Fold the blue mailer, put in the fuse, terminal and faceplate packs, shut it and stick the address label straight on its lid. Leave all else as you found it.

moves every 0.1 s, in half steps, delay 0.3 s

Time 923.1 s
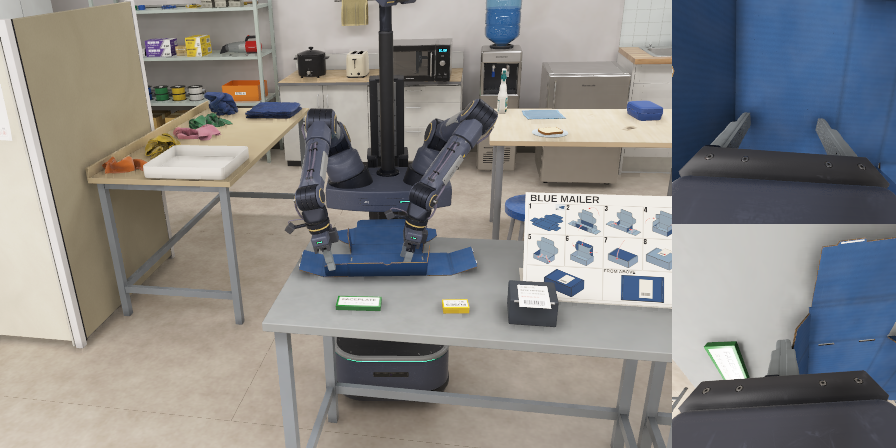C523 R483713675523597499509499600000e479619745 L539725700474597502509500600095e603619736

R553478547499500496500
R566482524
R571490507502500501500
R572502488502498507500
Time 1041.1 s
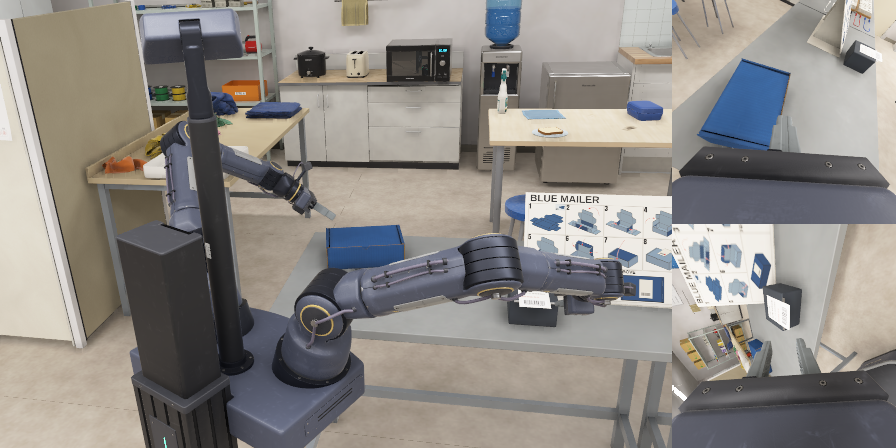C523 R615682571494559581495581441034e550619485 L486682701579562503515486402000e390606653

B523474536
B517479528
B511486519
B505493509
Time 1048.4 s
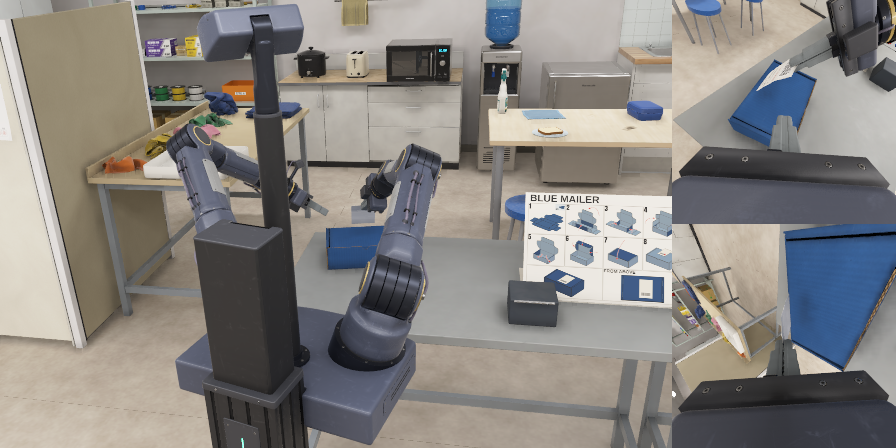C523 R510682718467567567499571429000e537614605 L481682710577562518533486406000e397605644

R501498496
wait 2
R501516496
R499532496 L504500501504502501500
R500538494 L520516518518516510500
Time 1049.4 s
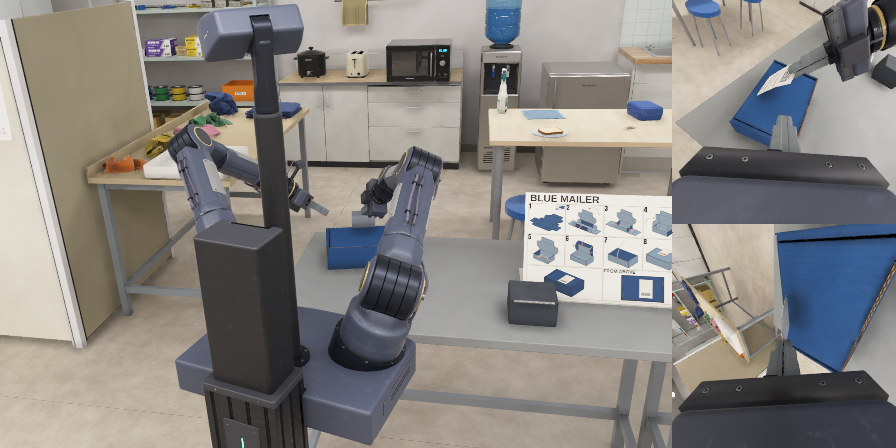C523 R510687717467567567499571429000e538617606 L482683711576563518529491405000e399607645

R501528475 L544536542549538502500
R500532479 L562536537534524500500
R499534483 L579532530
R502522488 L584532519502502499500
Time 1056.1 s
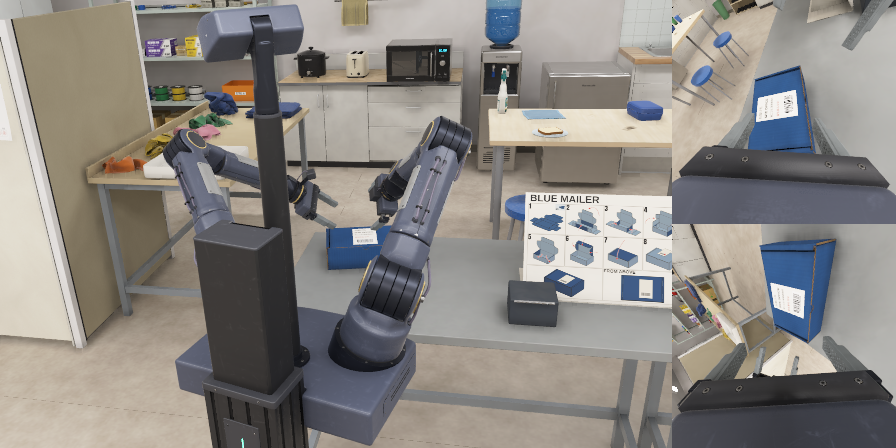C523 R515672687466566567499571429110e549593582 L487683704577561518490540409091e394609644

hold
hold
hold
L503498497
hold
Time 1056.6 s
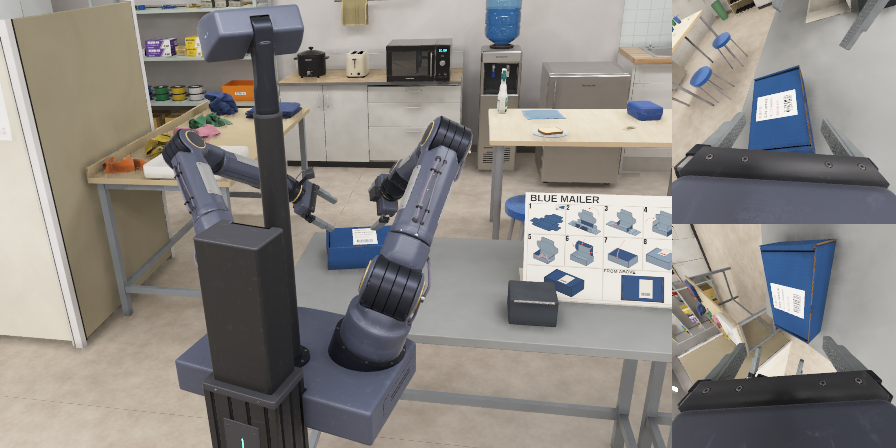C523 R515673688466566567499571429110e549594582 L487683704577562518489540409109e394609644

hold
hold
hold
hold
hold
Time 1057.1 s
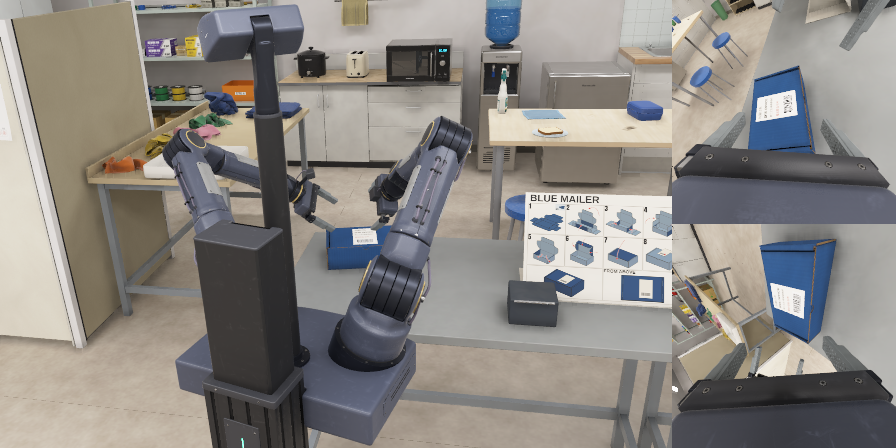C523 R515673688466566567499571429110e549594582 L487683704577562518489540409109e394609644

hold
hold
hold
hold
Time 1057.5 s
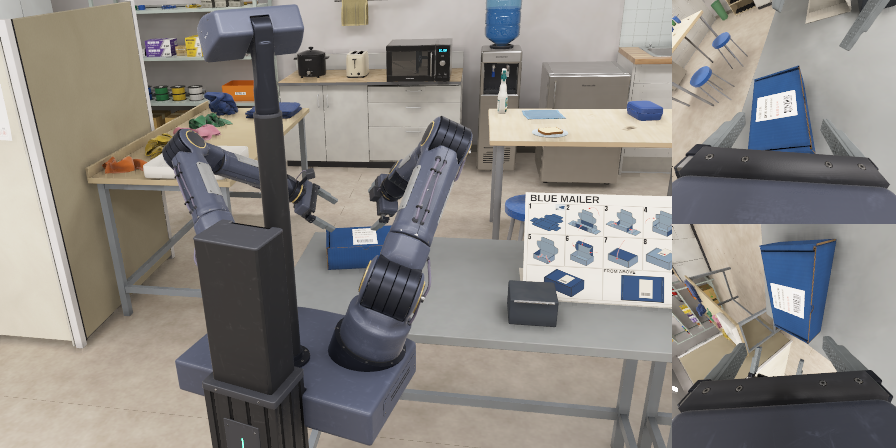C523 R515673688466566567499571429110e549594582 L487683704577562518489540409109e394609644

hold
hold
hold
hold
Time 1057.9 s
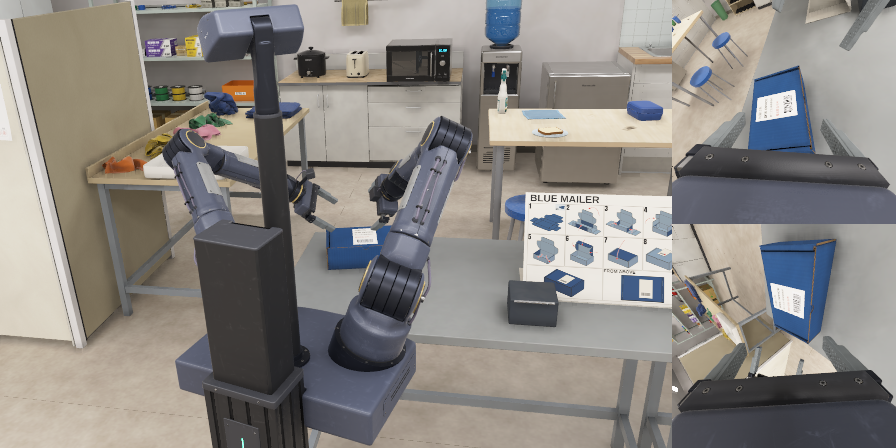C523 R515673688466566567499571429110e549594582 L487683704577562518489540409109e394609644

done
